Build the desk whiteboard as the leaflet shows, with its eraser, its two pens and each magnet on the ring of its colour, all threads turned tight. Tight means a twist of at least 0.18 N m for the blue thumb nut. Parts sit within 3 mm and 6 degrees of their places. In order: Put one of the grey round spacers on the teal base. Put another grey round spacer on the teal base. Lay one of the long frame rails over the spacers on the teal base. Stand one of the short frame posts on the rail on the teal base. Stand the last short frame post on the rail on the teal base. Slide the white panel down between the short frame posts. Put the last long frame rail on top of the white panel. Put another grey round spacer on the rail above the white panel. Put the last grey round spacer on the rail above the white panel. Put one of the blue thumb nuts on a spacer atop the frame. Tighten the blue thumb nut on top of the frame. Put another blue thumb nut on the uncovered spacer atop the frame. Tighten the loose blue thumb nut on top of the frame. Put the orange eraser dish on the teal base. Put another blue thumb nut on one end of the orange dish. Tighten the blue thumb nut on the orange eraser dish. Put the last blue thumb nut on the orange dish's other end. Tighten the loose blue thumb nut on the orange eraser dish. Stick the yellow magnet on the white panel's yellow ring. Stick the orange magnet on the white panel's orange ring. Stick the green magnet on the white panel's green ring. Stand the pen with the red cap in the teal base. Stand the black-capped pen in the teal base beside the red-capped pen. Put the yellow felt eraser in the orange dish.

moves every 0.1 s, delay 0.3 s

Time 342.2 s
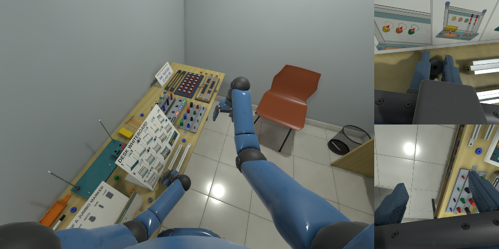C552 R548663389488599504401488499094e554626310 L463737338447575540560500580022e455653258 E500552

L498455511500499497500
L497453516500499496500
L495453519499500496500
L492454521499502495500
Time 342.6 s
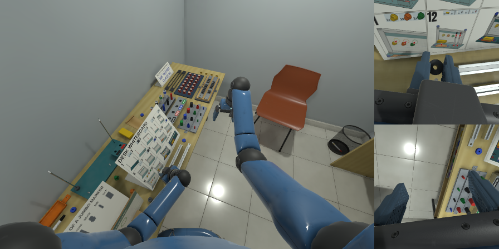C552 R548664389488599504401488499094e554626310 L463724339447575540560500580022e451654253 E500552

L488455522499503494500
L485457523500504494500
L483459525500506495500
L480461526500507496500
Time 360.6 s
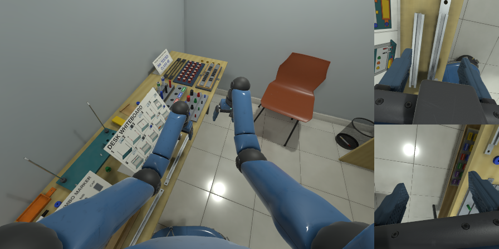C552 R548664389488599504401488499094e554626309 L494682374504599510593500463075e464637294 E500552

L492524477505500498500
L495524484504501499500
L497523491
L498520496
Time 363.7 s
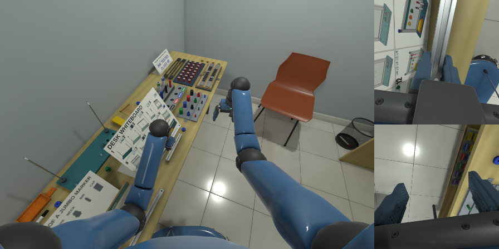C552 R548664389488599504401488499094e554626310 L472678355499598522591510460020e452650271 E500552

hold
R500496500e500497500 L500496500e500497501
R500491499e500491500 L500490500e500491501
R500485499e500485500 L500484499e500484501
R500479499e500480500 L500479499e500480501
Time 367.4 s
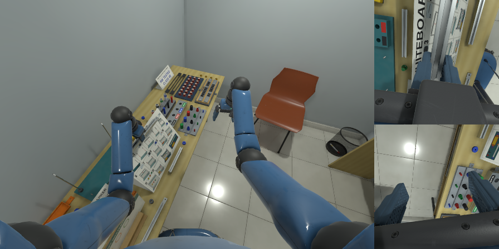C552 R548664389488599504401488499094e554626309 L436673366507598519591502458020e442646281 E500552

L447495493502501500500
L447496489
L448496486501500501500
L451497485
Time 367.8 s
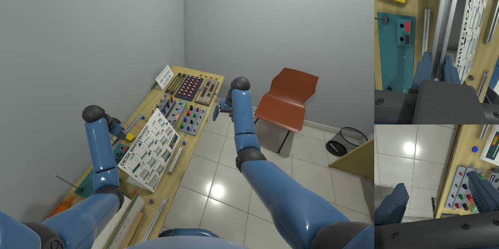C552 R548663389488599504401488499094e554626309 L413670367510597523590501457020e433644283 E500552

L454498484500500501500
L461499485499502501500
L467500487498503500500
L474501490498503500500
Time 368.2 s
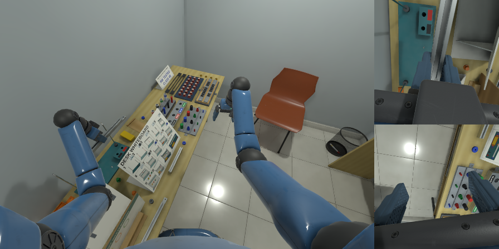C552 R548663389488599504401488499094e554626310 L390669361510597524590502456020e423643283 E500552

L481501493498504500500
L490500497
hold
L501499499500500500500
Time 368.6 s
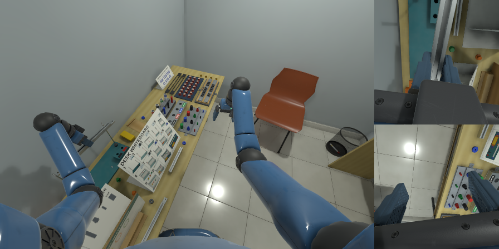C552 R548663389488599504401488499094e554626309 L377670356511597521588501452020e416640283 E500552

hold
hold
hold
L488502504500497500500
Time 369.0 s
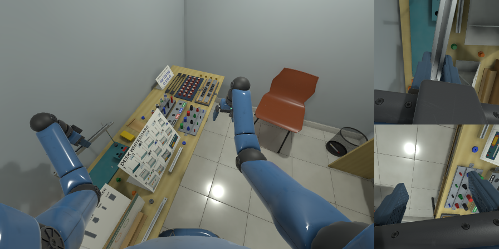C552 R548663389488599504401488499094e554626309 L375670355511597520587500450020e414639284 E500552

L475505508501494499500
L470506509501493499500
L471507508500493500500
L477510507500494501500
L485512505501496501500
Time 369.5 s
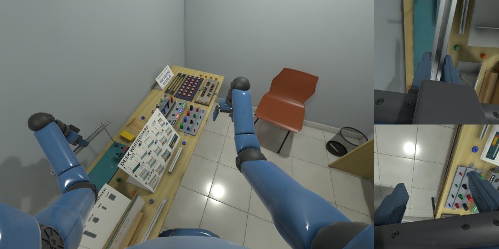C552 R548663389488599504401488499094e554626310 L370671357511597521589500454020e411637286 E500552

L493511502501498500500
L498509500
L500506500
hold
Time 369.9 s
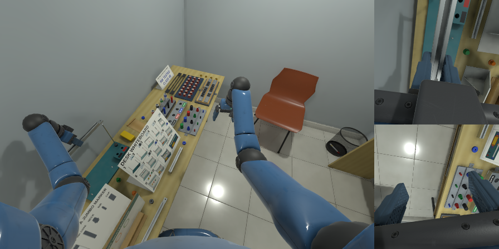C552 R548663389488599504401488499094e554626309 L361675360510597522592499462020e407633288 E500552

L500499499
hold
hold
hold
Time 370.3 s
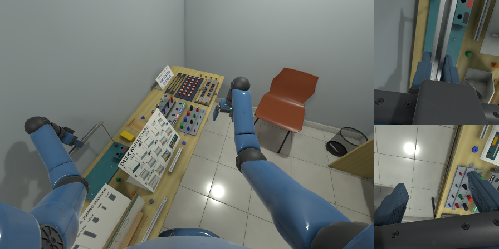C552 R548663389488599504401488499094e554626309 L359679361510597523593500463020e406633288 E500552

L501499500500500501500
L501501500499500502500
L501502500499500503500
L501502500500500503500
L501503500500500503500
L501504499
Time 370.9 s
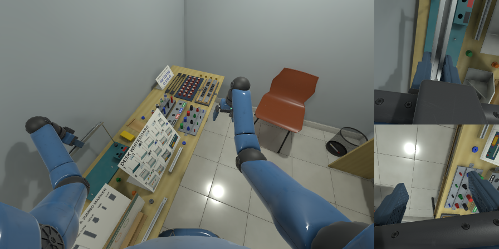C552 R548663389488599504401488499094e554626310 L359680361508597522593501463020e407633288 E500552

L501504499499500501500
L501505499
L501505499
L501505499
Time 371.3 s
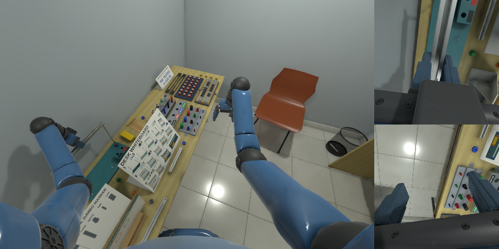C552 R548663389488599504401488499094e554626309 L360681361504598522593504462020e408634288 E500552

L501504500501500499500
L500503499501500498500
L500502499501500497500
L499501499501500497500
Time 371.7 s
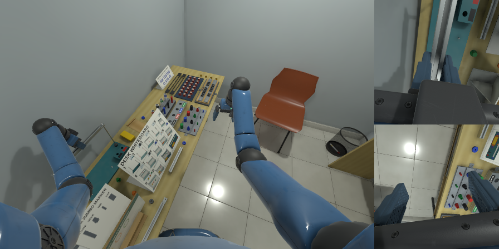C552 R548663389488599504401488499094e554626309 L360684361504598521593504462020e409635288 E500552

L499500499501500497500
L499500499
hold
L500498500500500500500
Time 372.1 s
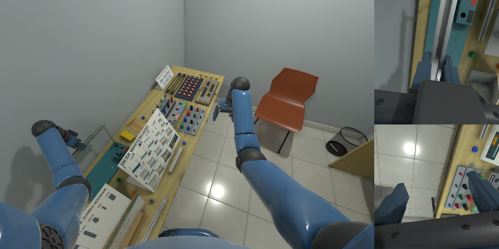C552 R548663389488599504401488499094e554626309 L359685361508597522593501463020e407634287 E500552

hold
hold
R500501499 L500500499
R500505500e500505500 L500504499e500505500
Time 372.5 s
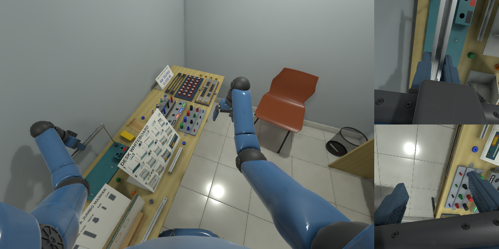C552 R548663389488599504401488499094e554626309 L359686361509597523593500463020e407634287 E500552

R500512500e500512500 L500512499e500512501
R500519499e500519500 L500519499e500518501
R500524499e500522499 L500523500e500520501
R500525500e500522499 L500525499e500520501
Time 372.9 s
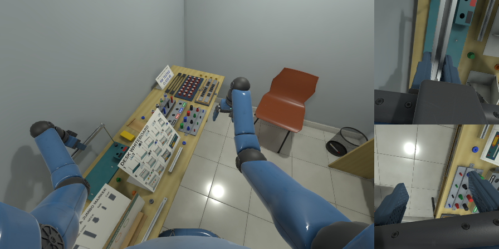C552 R548664389488599504401488499094e554627309 L359686361509597523593500463020e407634288 E500552

R501522500e500520500 L500521499e500520501
R501519499e500520500 L500518499e500520500
R500518499e500520500 L500517499e500519501
R500518499e500520500 L500517499e500519501
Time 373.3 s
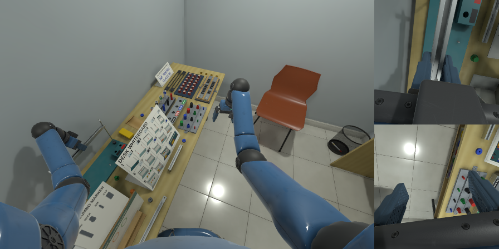C552 R548665389488599504401488499094e554628309 L359687361509597523593500463020e407635287 E500552

R500518499e500520500 L500518499e500519501
R500518500e500520500 L500518499e500519501
R500519500e500520500 L500519499e500519501
R500518500e500519501 L500517499e500519501
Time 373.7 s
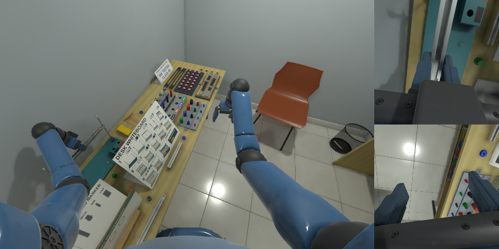C552 R548665389488599504401488499094e554627309 L359688361509597523593500462020e407634287 E500552

R500513499e500518501 L500512499e499519501
R500505499e500511501 L500505499e499512501
hold
hold
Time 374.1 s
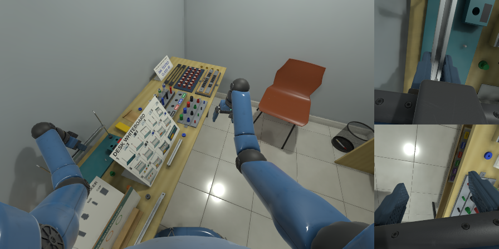C552 R548665389488599504401488499094e554627309 L359687361509597523593500463020e407634287 E500552

hold
hold
L500511499
L500524499
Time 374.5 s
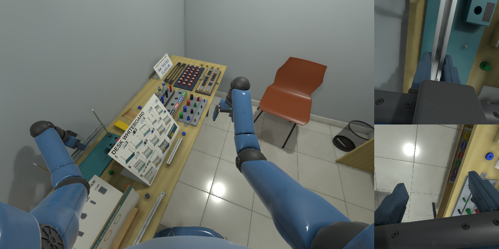C552 R548663389488599504401488499094e554626309 L359686361509597523593500462020e407634287 E500552

L500532499
L500534499
L500532499
L500526499
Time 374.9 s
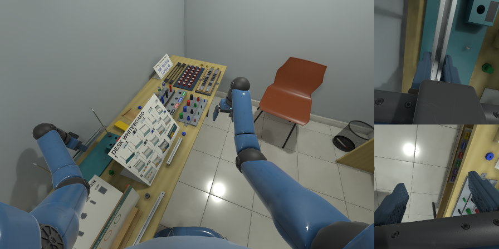C552 R548664389488599504401488499094e554626309 L359691361510597523593500462020e407634287 E500552

L500519499
L500514499
L500507499
hold
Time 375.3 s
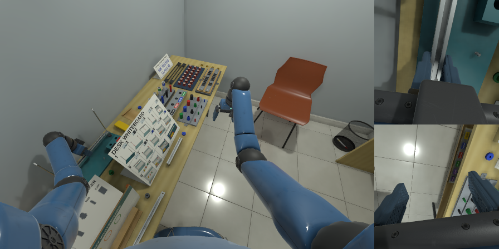C552 R548664389488599504401488499094e554626309 L359705361510597523593500463020e406633288 E500552

hold
L500501500501500499510
L500501500501500499508
hold
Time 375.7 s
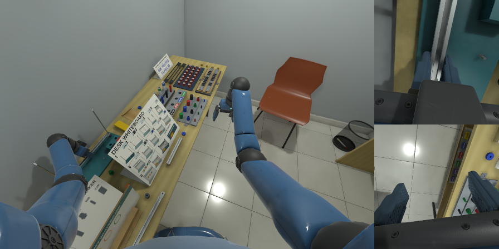C552 R548664389488599504401488499094e554626309 L359709361509597522593500463020e405631290 E500552

R500500500 L500501500501500500500
hold
hold
hold
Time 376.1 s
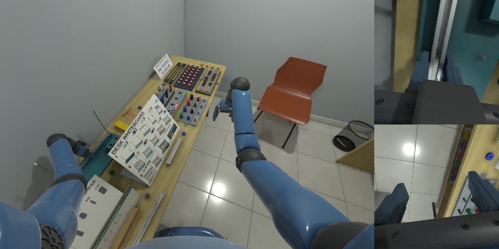C552 R548664389488599504401488499094e554626310 L359709361509597522593500463030e405631290 E500552

hold
L500486500
L500473500
L501469499
L504471499500500500540
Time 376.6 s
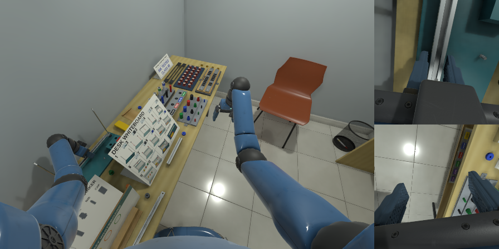C552 R548664389488599504401488499094e554626310 L359709361509597523593500463028e405631290 E500552

L511472503500500499540
L520472506500501498540
L530470509501501498540
L536467513503500498535
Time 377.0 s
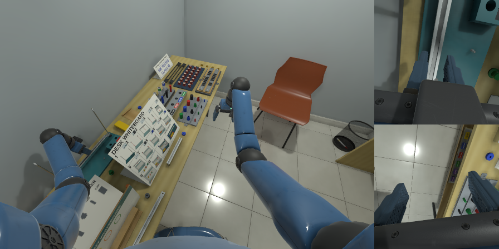C552 R548664389488599504401488499094e554626310 L359698361509597523593500463028e407634287 E500552

L538466516505500499500
L538465517506500500500
L537464518507500500500
L535463520509499500500
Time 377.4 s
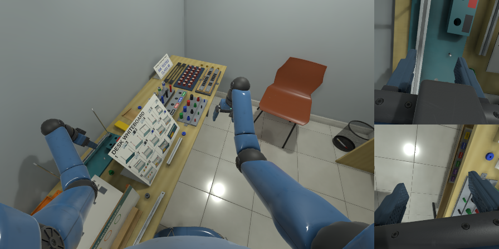C552 R548664389488599504401488499094e554626309 L372683365511596525593499462069e413637287 E500552

L535463521510499500500
L536464521511499499500
L537464522512499499500
L538465521512498498500
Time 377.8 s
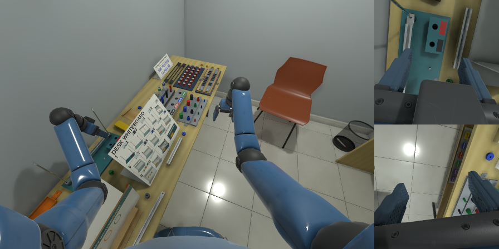C552 R548664389488599504401488499094e554626310 L386669372511593534593503463075e420640287 E500552

L540468520512498497500
L542470521512498497500
L545475520511499496500
L547480518509499495500
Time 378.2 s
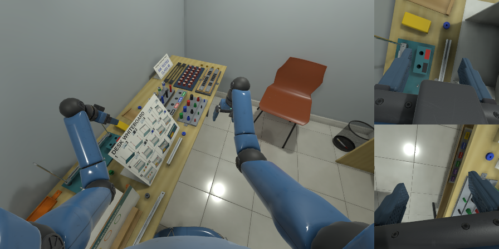C552 R548664389488599504401488499094e554626310 L404651382510585551594509466075e426641288 E500552

L550486517507499494500
L551493515506499494500
L552502511503500495500
L552510507500500495500
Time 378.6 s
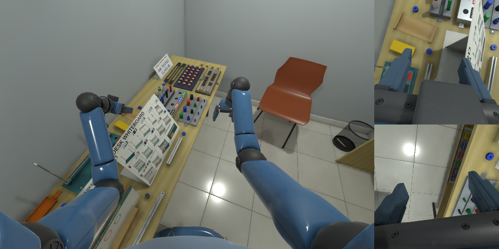C552 R548664389488599504401488499094e554626310 L424640391514575565595508470075e433642289 E500552

L550518504498501496500
L548525500496501497500
L545530496494501498500
L541534492493501499500
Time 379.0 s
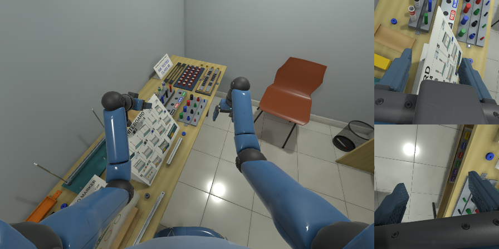C552 R548664389488599504401488499094e554626310 L447641396519571568596502472075e441643289 E500552

L537537488492502501500
L533540485490502502500
L529542481489502503500
L524544479489503504500
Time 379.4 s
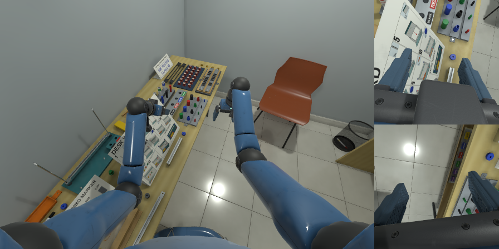C552 R548664389488599504401488499094e554626309 L467654394522576561595497470075e448644287 E500552

L518544477489503505500
L512541475488503506500
L505536476489503506500
L500530480490503505500
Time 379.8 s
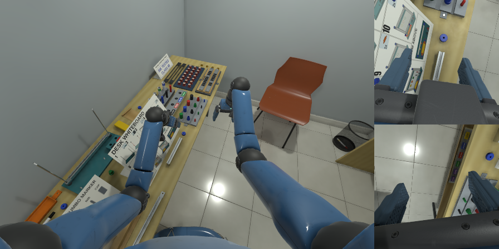C552 R548664389488599504401488499094e554626310 L480672387520586548595496468075e453645283 E500552

L496523484492502505500
L494516488494501504500
L496509493496501502500
hold
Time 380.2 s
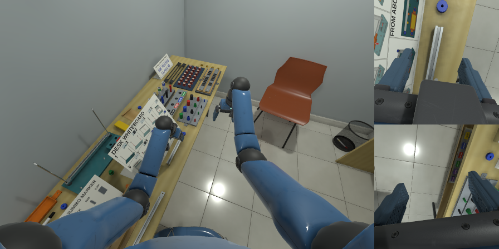C552 R548664389488599504401488499094e554626310 L483689377514594532593499464075e455646281 E500552

hold
L502504505505500498465
L505510511510500496500
L507515514513500495500
